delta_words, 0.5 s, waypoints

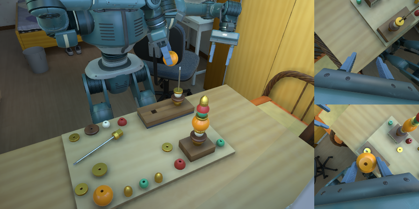R 45 361 738, 34 94 -3, -8 -1 -100, 55. L 265 434 854, -17 91 -38, -91 0 41, 59. Base. Camera 1404, 0 62 79, 100 0 0

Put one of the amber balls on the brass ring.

R right 37 down 8 near 4 close 10 L right 0 B500500500
